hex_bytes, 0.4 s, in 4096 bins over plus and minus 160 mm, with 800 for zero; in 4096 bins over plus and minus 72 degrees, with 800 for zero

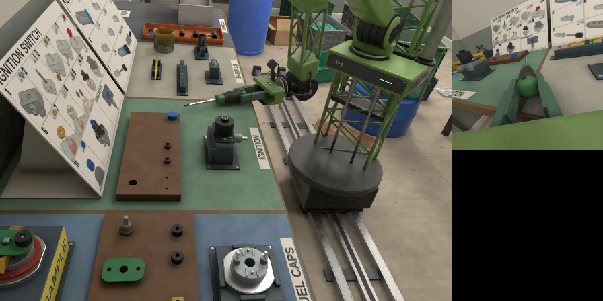R 90 538 1012, -89 3 -46, -46 0 89, 32. Base. Camera 559, 6 59 80, 99 -11 0

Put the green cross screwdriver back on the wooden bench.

7B18018018037FC7FCFF1800800800
